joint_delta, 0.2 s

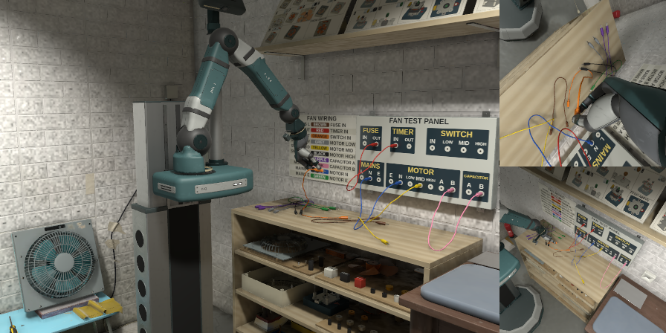R joints -80 14 124 14 -99, 178 470 216, 66 36 -66, -75 30 -59, 0, tips 16 36 124, 16 57 125, 6 45 63. Torso joints 660. Base. Camera 1320 -799 457, -77 63 -14, 64 77 -1

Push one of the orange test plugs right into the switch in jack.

R505493499511493500t501510497i502491497m500501499 B500500500
